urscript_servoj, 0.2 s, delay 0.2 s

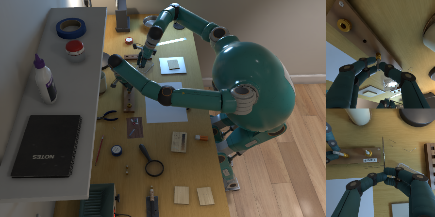R joints 108 77 -56 122 -101 91 -20, 539 -203 96, 37 -1 -93, -2 -100 0, 0, tips 0 4 134, 12 14 135, -12 14 135. L joints 122 21 -56 42 -87 96 6, 613 -78 71, -17 -29 -94, 75 -66 7, 4, tips 0 5 144, 12 -18 147, -12 -14 147. Torso joints 278. Base. Camera 541 1232 1294, -6 -68 -73, -100 8 1
servoj([1.8913, 1.3520, -0.9816, 2.1221, -1.7614, 1.5897, -0.3446]) # right
rq_move(255) # right
set_thumb([0.000, 0.004, 0.134]) # right
set_index([0.012, 0.014, 0.135]) # right
set_middle([-0.012, 0.014, 0.135]) # right
servoj([2.1304, 0.3744, -0.9727, 0.7391, -1.5243, 1.6754, 0.1095]) # left
rq_move(248) # left
set_thumb([0.000, 0.005, 0.144]) # left
set_index([0.012, -0.018, 0.147]) # left
set_middle([-0.012, -0.014, 0.147]) # left
set_torso([0.278])
set_base([0.000, 0.000, 0.0000])

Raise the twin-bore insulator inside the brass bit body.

set_thumb([0.000, 0.021, 0.120]) # right
set_index([0.012, -0.001, 0.126]) # right
set_middle([-0.012, -0.001, 0.126]) # right
servoj([2.1123, 0.3749, -0.9781, 0.7497, -1.5297, 1.6596, 0.1084]) # left
rq_move(255) # left
set_thumb([0.000, 0.002, 0.143]) # left
set_index([0.012, -0.018, 0.146]) # left
set_middle([-0.012, -0.010, 0.146]) # left
set_base([0.000, 0.000, 0.0003])
